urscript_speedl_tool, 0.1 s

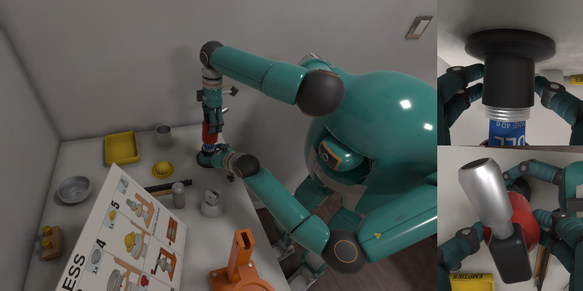R 2 503 638, 0 100 0, 37 0 -93, 44, tips 0 -30 145, 12 30 146, -12 31 146. L 2 626 632, -46 51 73, -85 0 -53, 46, tips 0 31 145, 12 -32 146, -12 -32 146. Camera 666, 4 68 73, 100 -6 0

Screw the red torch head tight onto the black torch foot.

speedl(in_tool([-0.003, 0.000, 0.060, 0.00, 0.00, 0.00]), a=5) # right
rq_move(197) # right
set_thumb([0.000, 0.000, 0.000]) # right
set_index([0.000, 0.000, 0.000]) # right
set_middle([0.000, 0.000, 0.000]) # right
speedl(in_tool([0.000, 0.000, 0.000, 0.00, 0.00, 0.00]), a=5) # left
rq_move(193) # left
set_thumb([0.000, 0.000, 0.000]) # left
set_index([0.000, 0.000, 0.000]) # left
set_middle([0.000, 0.000, 0.000]) # left
